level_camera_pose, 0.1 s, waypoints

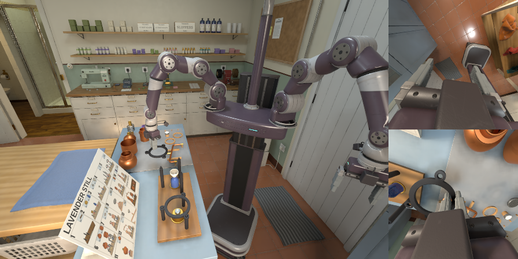R -238 594 870, -1 100 1, -65 -1 76, 14. L 541 469 418, 0 100 0, -86 0 50, 94. Base. Camera 1585, 0 48 88, 100 -1 0
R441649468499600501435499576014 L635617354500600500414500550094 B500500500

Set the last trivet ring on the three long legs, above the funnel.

R444645460500600499433500574000 L635617355500600500414500550094
